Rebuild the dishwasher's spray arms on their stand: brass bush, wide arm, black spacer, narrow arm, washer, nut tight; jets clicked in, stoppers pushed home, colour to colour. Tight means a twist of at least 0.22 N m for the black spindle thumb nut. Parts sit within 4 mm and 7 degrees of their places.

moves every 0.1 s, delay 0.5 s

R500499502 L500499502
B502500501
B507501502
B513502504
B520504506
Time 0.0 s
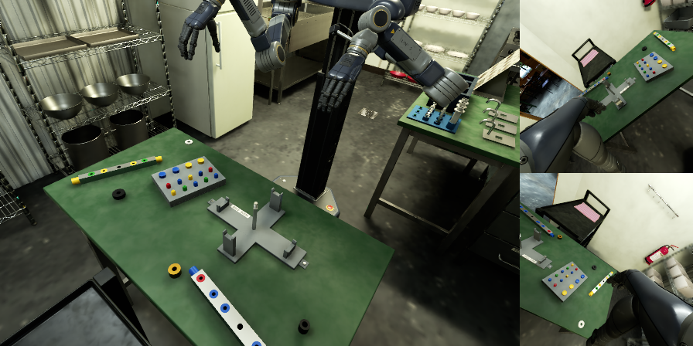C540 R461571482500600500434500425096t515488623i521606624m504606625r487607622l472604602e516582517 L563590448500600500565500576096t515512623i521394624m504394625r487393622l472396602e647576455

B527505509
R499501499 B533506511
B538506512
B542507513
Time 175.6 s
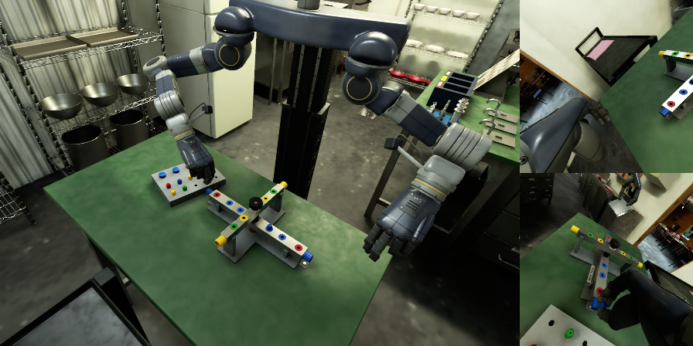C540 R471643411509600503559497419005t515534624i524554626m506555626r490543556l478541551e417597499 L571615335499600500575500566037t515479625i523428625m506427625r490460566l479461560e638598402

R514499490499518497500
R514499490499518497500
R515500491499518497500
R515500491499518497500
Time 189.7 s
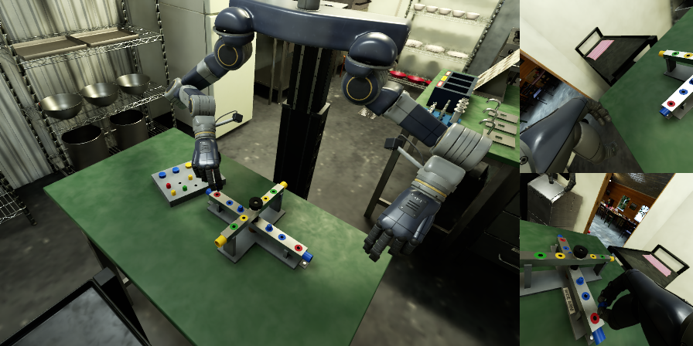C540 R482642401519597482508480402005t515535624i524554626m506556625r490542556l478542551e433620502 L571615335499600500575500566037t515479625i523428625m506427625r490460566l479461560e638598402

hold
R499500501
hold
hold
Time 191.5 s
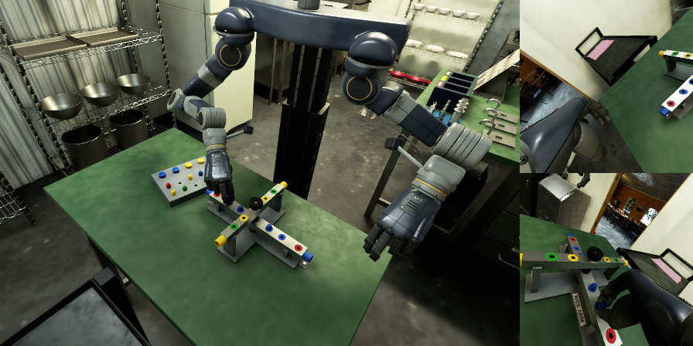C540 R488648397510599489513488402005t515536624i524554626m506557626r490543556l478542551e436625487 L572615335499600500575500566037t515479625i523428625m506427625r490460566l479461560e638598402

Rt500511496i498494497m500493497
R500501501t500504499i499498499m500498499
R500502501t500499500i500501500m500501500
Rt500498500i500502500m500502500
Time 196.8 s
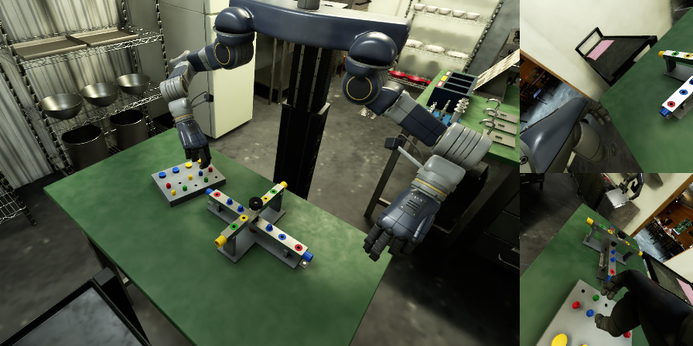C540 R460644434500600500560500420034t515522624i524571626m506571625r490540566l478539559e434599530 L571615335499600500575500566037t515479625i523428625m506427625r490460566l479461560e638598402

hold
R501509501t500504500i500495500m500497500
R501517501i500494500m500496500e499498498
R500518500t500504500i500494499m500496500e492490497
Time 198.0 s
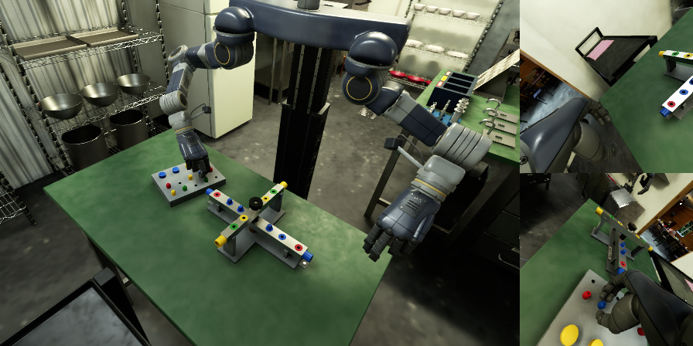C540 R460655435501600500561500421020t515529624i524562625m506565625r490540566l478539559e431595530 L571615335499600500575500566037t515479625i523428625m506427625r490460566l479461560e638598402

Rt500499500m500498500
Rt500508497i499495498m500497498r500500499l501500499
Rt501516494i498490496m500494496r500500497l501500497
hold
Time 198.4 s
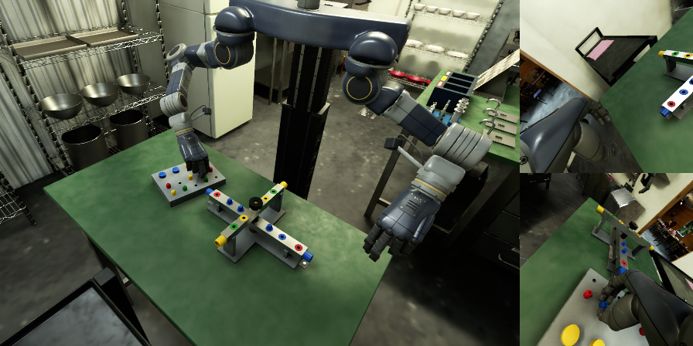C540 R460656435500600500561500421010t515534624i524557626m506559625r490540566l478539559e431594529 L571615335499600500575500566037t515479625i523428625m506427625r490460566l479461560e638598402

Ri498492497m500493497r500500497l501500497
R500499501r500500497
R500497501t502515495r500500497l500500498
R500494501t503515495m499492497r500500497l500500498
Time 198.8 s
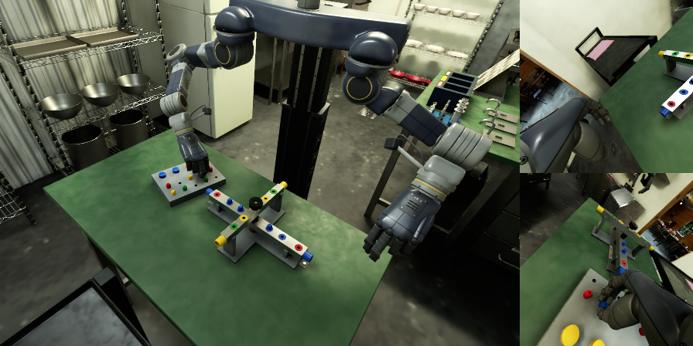C540 R460656435500600500561500421007t515535624i524556625m506558625r490540566l479539559e431594529 L571615335499600500575500566037t515479625i523428625m506427625r490460566l479461560e638598402

R501488500
R503482498500499500500r500501497l500501498
R511479491499495500500t503516495i498491497l500501498
R519479483497491500500t503516494m500492496
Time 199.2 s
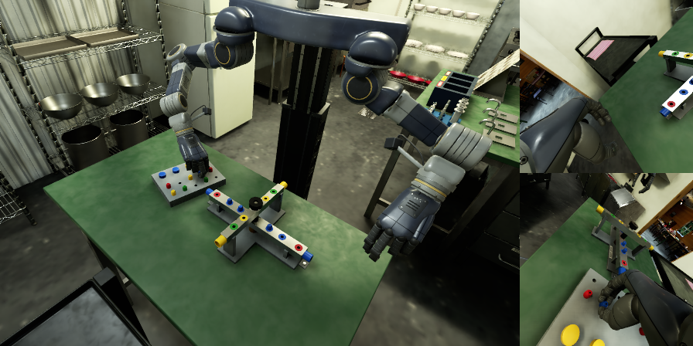C540 R460656435500600500561500421005t515536624i524554625m506558625r490540562l479539555e431594529 L571615335499600500575500566037t515479625i523428625m506427625r490460566l479461560e638598402

R526480475496488500500r500501498l500501499
R531482471496486500500t502517494l500501499
R533483469496485499500m500491496r499501499l500501499e477504444
R534483468495485499500i497491496r499502499e482502441
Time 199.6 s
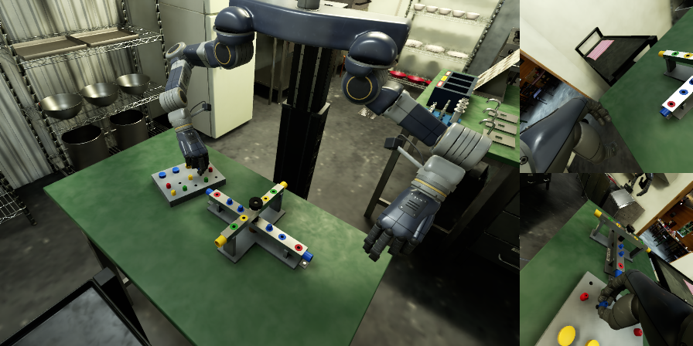C540 R461650434500600500562500422005t515536624i524555625m506558625r490540558l479540553e428593527 L571615335499600500575500566037t515479625i523428625m506427625r490460566l479461560e638598402

R534483468495485499500t503518493m499490495e488502440
R534483468495485498500t503520492i497490496e494501440
R534483467495485498500t503521492i497489496m499488495e500500439
R534483467496484498500e504499441
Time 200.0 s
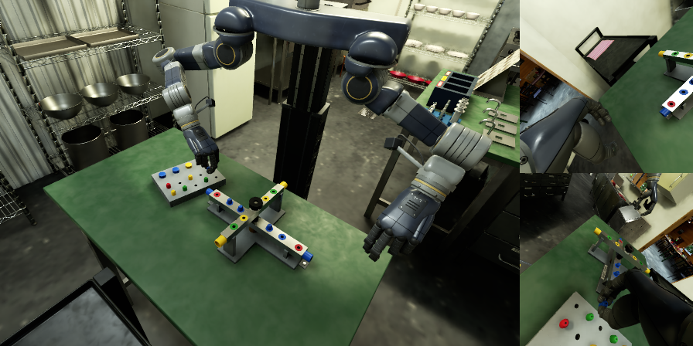C540 R473642422501600495576496435004t515537624i525554625m506558625r490541556l478541551e418595506 L571615335499600500575500566037t515479625i523428625m506427625r490460566l479461560e638598402

R533484468496484497500i497491496m500488494e510498443
R533486467496484497500e515499446
R534490467495484497500e520500449
R535495467495484496500e525502452
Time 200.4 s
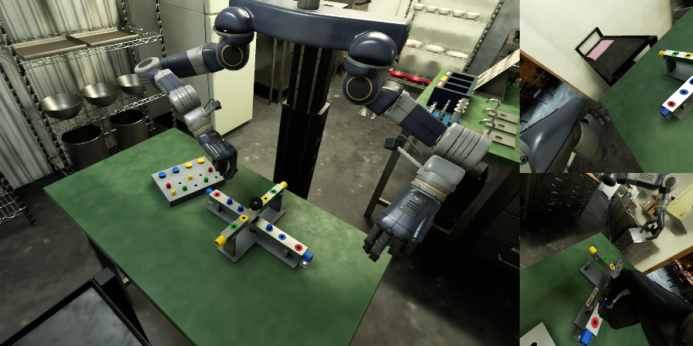C540 R488634406505599489589491455003t515538624i525553625m505558625r490543556l478541551e414595478 L571615335499600500575500566037t515479625i523428625m506427625r490460566l479461560e638598402

R534506467496485496500e529507457
R532516469497486497500e532511462
R527524473497487497500e532513470
R521528478497489497500
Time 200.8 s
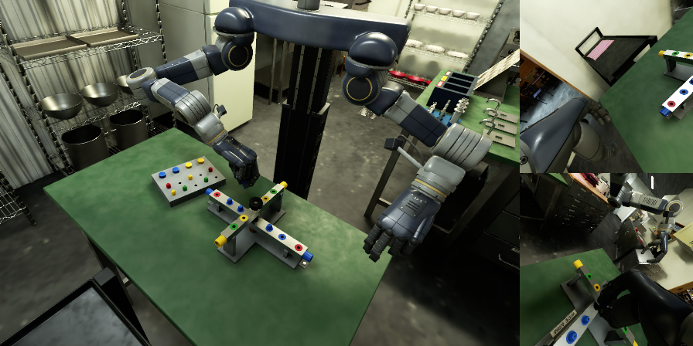C540 R503627390512598485597485479002t515538624i524552625m505558625r490543556l478541551e421593453 L571615335499600500575500566037t515479625i523428625m506427625r490460566l479461560e638598402

R515526484498493498500
R511523490498495499500
R506518495498497499500
R502513499
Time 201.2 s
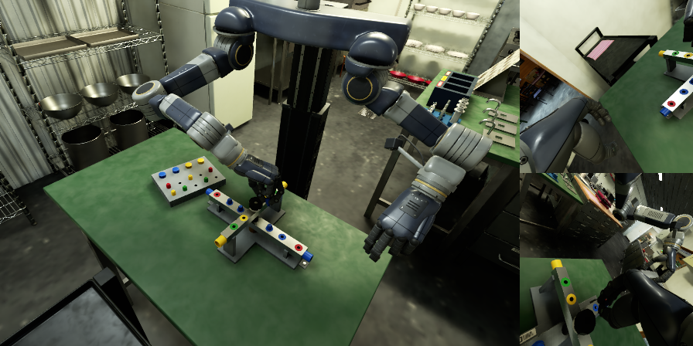C540 R518632375520597484598480503002t515538624i524552625m505558625r490543556l478541551e434597436 L572615335499600500575500566037t515479625i523428625m506427625r490460566l479461560e638598402

R500507500m501487493
R500504501500500500500
hold
hold
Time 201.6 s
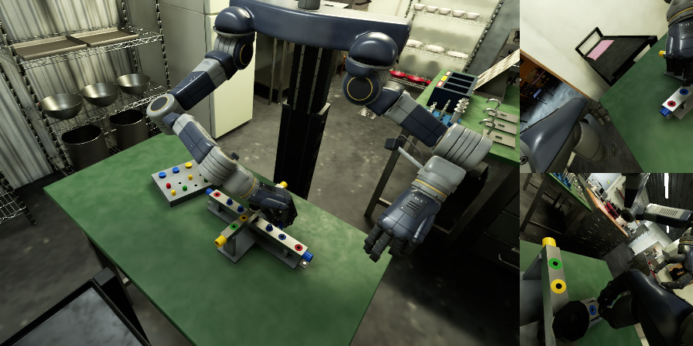C540 R525643368525596485596478514002t515538624i524552625m505558625r490543556l478541551e443602431 L572615335499600500575500566037t515479625i523428625m506427625r490460566l479461560e638598402

hold
hold
hold
R499499502
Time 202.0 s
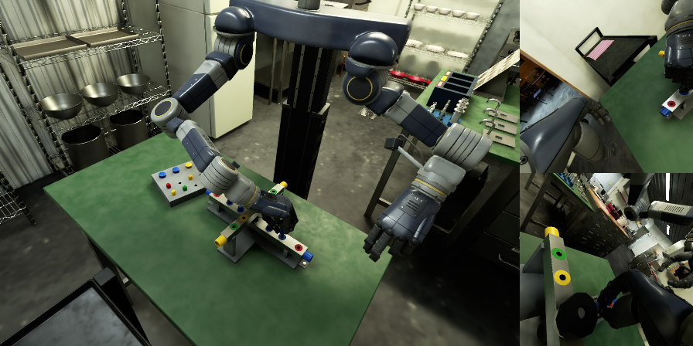C540 R525646368525596484596477515002t515538624i525552625m506559625r490543556l478541551e444604431 L571615335499600500575500566037t515479625i523428625m506427625r490460566l479461560e638598402

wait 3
R499501501
R499502501
R500503501
R500503501
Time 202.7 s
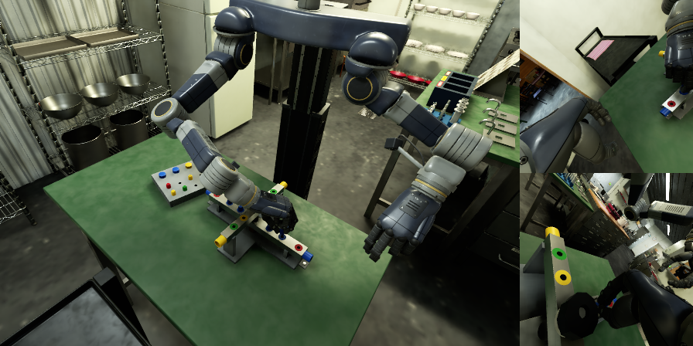C540 R525646368525596484596477515002t515538624i525552625m506559625r490543556l478541551e444604432 L572615335499600500575500566037t515479625i523428625m506427625r490460566l479461560e638598402

R498502502
R498501502502500502500e500494496
R500500501505500507500e506485485
R503500499509500512500
R505501498510500513500
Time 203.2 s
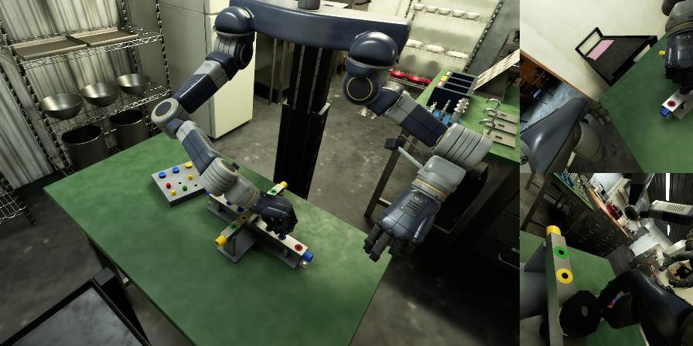C540 R525648368525596484596477515002t515538624i525552625m506559625r490543556l478541551e444604432 L572615335499600500575500566037t515479625i523428625m506427625r490460566l479461560e638598402

R505502497509500512500
R502501499506500508500t504519493i497492497m499485492
R500499501
hold
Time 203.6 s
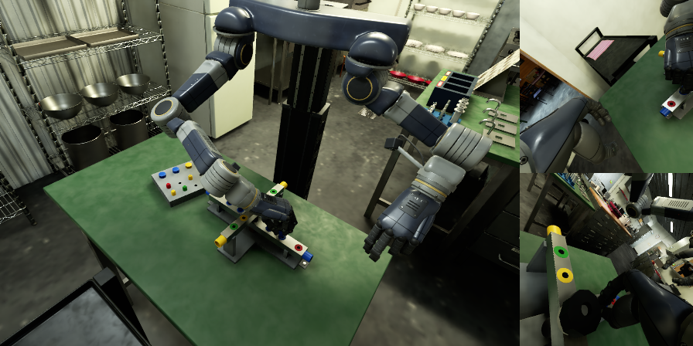C540 R525648368518598490598483514002t515538624i525552625m506559625r490543556l478541551e447599426 L571615335499600500575500566037t515479625i523428625m506427625r490460566l479461560e638598402

hold
R500500501t503515495i498494498m499489495
R500501501t501505498i499498499m500496498
R500501502t500499500i500501500m500501500
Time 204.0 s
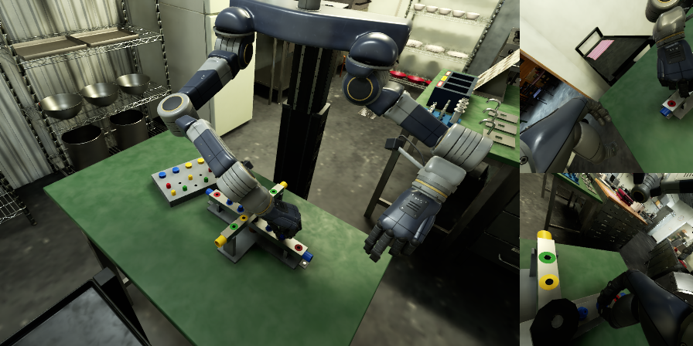C540 R526649367504600502599496513003t515538624i525552625m507559625r490543556l478541551e453594421 L572615335499600500575500566037t515479625i523428625m506427625r490460566l479461560e638598402

Rt500498500i500502500m500502500
Rt500497500i500503500m500503500
R500498501t500496500i500505500m500504500
R500493501t500492500i500514500m500508500r500498504l500500503
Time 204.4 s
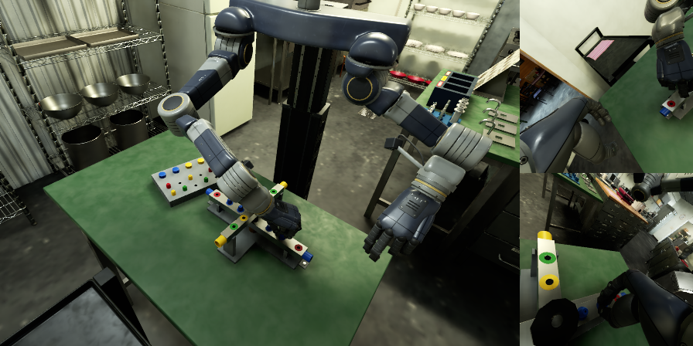C540 R526649367504600501599496513003t515538624i524552625m507559625r490543556l478541551e453594421 L571615335499600500575500566037t515479625i523428625m506427625r490460566l479461560e638598402

R499488501i500514499m500505499r500499504l500499503
R495489499i499508500m500501500r500498507l501498506
R492492497i499501500l500499503e498492498
R490495495r500500503l500500503
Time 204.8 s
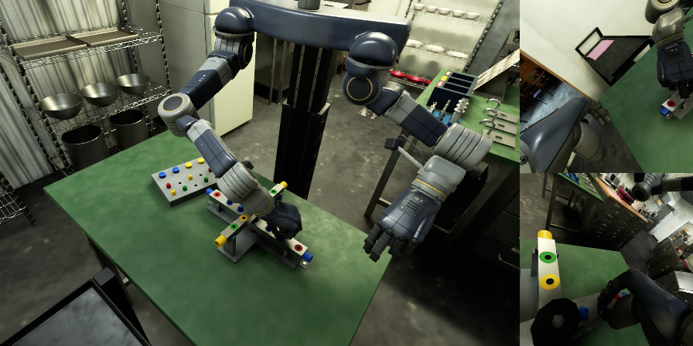C540 R526649367504600501599496513009t515535624i525555625m506563626r490543556l478541551e453594421 L571615335499600500575500566037t515479625i523428625m506427625r490460566l479461560e638598402

R489498495r500500502l500500502
R493501498r500500502
R497503500
R499504501r500500501l501500501
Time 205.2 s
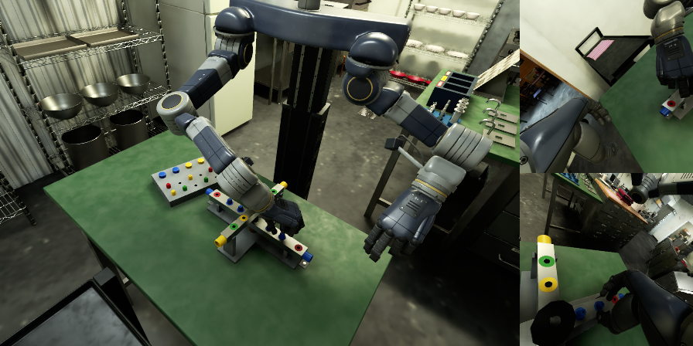C540 R525645366504600501599496513025t515528624i524568625m506567625r490541562l478540556e452592420 L572615335499600500575500566037t515479625i523428625m506427625r490460566l479461560e638598402

R500504502r500500501
R499505502
R498506502i500500501l500499501
R497508501
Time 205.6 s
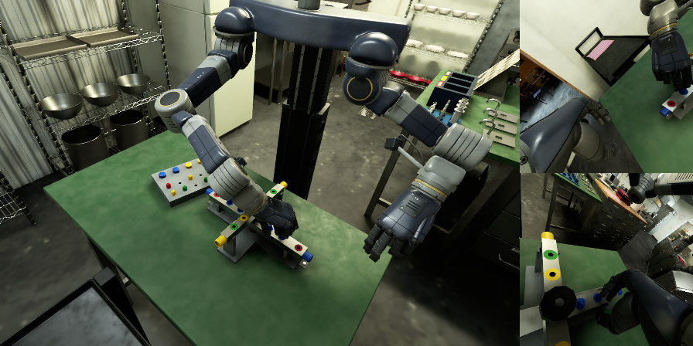C540 R522645364504600502599496513024t515527624i524567625m506567626r490540565l478540558e451592420 L571615335499600500575500566037t515479625i523428625m506427625r490460566l479461560e638598402

R497510501
R497512501i500502501
R496514501
R495516501i500503502
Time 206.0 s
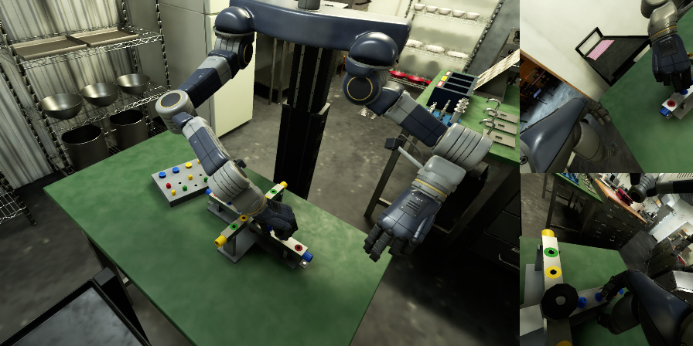C540 R522646364504600501599496513024t515527624i524566624m506567626r490540566l479540559e452592420 L572615335499600500575500566037t515479625i523428625m506427625r490460566l479461560e638598402

R494518501i501504502
hold
Ri501504502
R495518501
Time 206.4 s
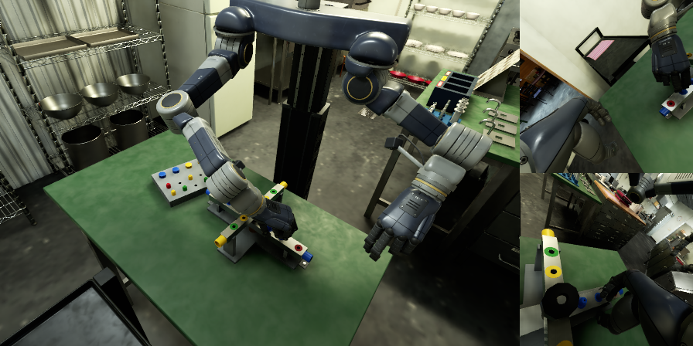C540 R522647364506600501599494513023t515527624i523564624m506567626r490540566l478539560e452593421 L572615335499600500575501566037t515479625i523428625m506427625r490460566l479461560e638598402

hold
Ri500504502
hold
R495517502t500495501i500509503m500504500
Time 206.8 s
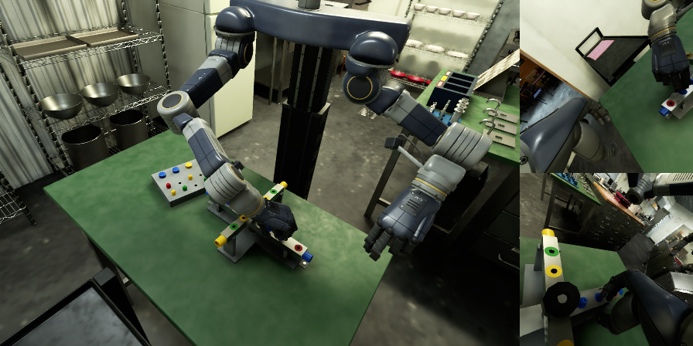C540 R521647364507600502599493512024t515527624i524566625m506567626r490540566l478539560e452594421 L572615335499600500575501566037t515479625i523428625m506427625r490460566l479461560e638598402

R495514501i500510503
R496509501t500496500i501511502
R497498502
R497486505i500509501m500501500e492488500
R494470512i500503500
R486462522i500496499
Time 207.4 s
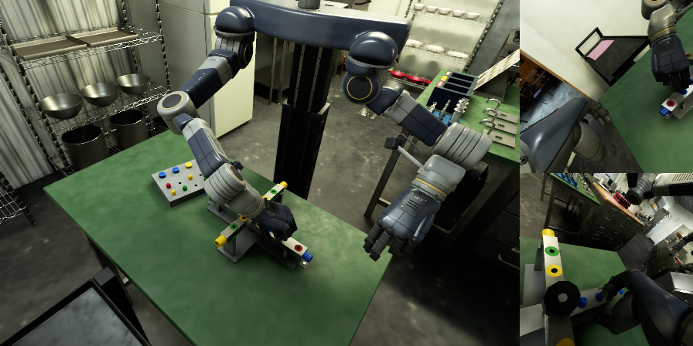C540 R521647364507600502599492512026t515526624i523566625m506568626r490540566l478539560e452594421 L572615335499600500575501566037t515479625i523428625m506427625r490460566l479461560e638598402

R479466531499500501500i500494499
R474473537i500495499e466492523
R471484541e465495529
R470493543
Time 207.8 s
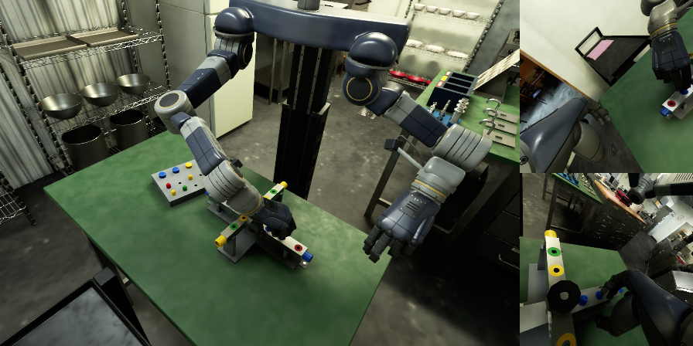C540 R519643365504600502599496513037t515523624i524577627m506571626r490540566l478539560e448590422 L571615334499600500575500566037t515479625i523428625m506427625r490460566l479461560e638598402

R470501544
R470507544501499501500e474509541
R470510544e477508543
R470511544500500501500e480509547
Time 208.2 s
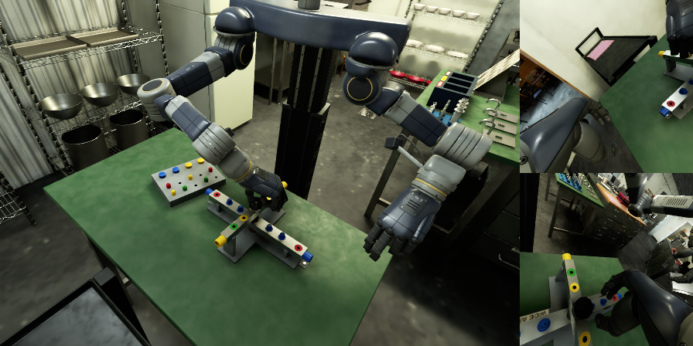C540 R510629379503600500599497513034t515523624i524572626m506571626r490540566l478539560e432586433 L571615335499600500575501566037t515479625i523428625m506427625r490460566l479461560e638598402

R470512543e484510550
R470513543e488508552
R470513543e492507554
R470512543500500501500e496504556
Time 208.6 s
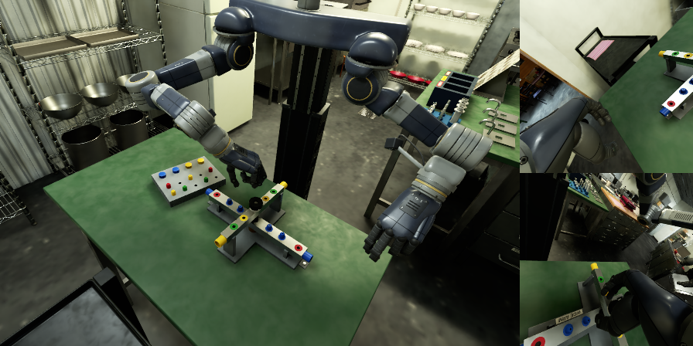C540 R496630398502600500599498513034t515523624i524571625m506571626r490540566l478539560e420590452 L571615335499600500575500566037t515479625i523428625m506427625r490460566l479461560e638598402

R472512541
R474512537
R478512532501500501500
R483511525
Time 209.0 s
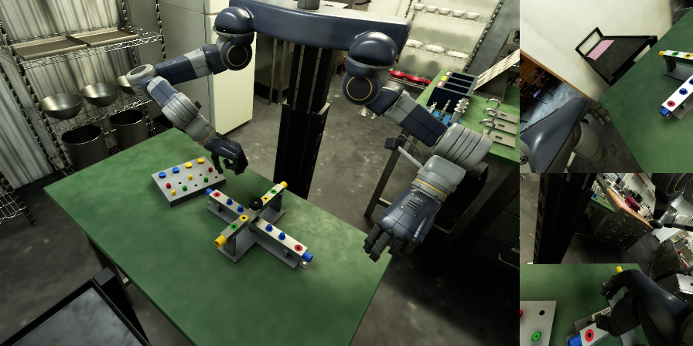C540 R483636417502600500599498513034t515523624i524571625m506571626r490540566l478539560e414594476 L571615335499600500575500566037t515479625i523428625m506427625r490460566l479461560e638598402

R489511516
R494511508e502499508
R498508503
R499505501
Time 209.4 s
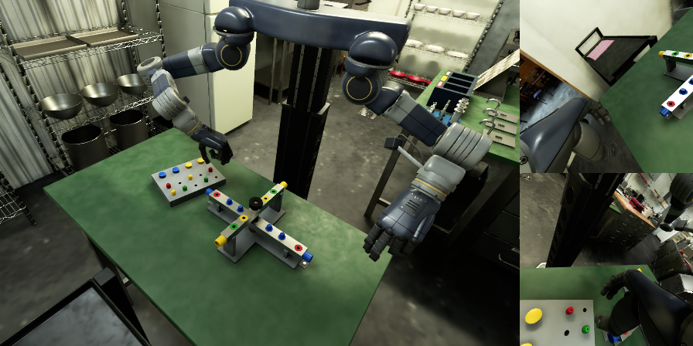C540 R471641434501600499599499512034t515523624i524571625m506571626r490540566l478539560e416596500 L571615335499600500575500566037t515479625i523428625m506427625r490460566l479461560e638598402

R500503501
hold
hold
hold
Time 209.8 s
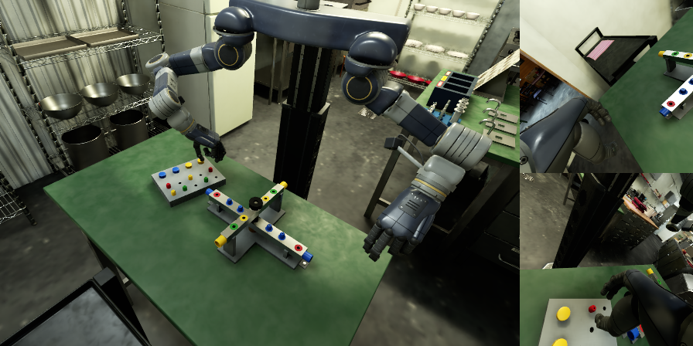C540 R467646440500600500599500513034t515523624i524571625m506571626r490540566l478539560e418596505 L571615335499600500575500566037t515479625i523428625m506427625r490460566l479461560e638598402

hold
R500500500
R501500500
hold
hold
